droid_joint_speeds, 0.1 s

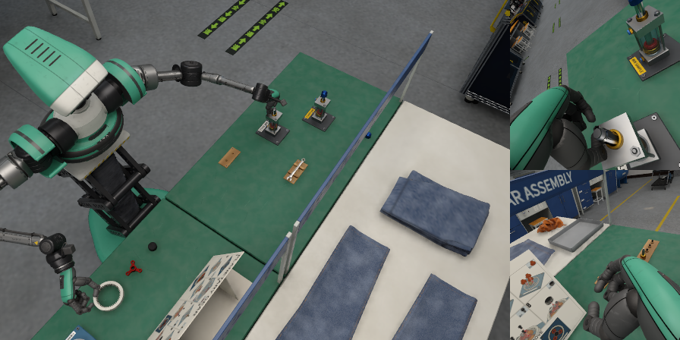R joints 98 95 -91 120 41 -58 127, 533 -442 271, 69 27 -67, 35 -94 -1, 6, tips 17 32 106, 18 62 108, 7 43 74, -9 40 66, -22 39 59. L joints 43 63 -25 72 27 -97 87, 475 637 130, 1 0 -100, 12 -99 0, 7, tips 17 -31 106, 18 -63 108, 6 -44 73, -10 -40 66, -22 -39 60. Torso joints 269. Base. Camera 1123 -467 1574, -30 45 -84, 82 57 2

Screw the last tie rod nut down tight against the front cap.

[0.00, 0.00, 0.00, 0.00, 0.00, 0.00, 0.00, 0.93, 0.000, 0.000, 0.000, 0.000, 0.000, 0.000, 0.000, 0.000, 0.000, 0.000, 0.000, 0.000, 0.000, 0.000, 0.000, 0.03, -0.03, -0.01, -0.04, -0.03, -0.03, 0.02, 0.92, 0.000, 0.000, 0.000, 0.000, 0.000, 0.000, 0.000, 0.000, 0.000, 0.000, 0.000, 0.000, 0.000, 0.000, 0.000, 0.000, 0.000, 0.000, 0.00]
